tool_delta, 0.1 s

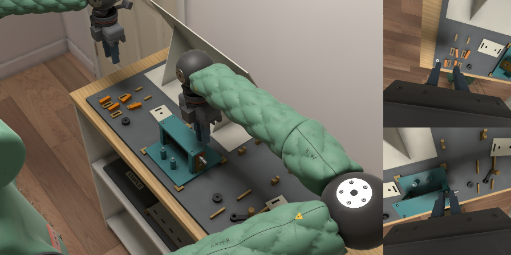R 21 897 807, 9 99 -12, 61 -15 -78, 13. L -241 863 1100, 0 100 0, 61 0 -79, 30. Camera 1033, -1 73 68, 100 1 0

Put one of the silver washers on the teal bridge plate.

R499500504500500500488 L500501500
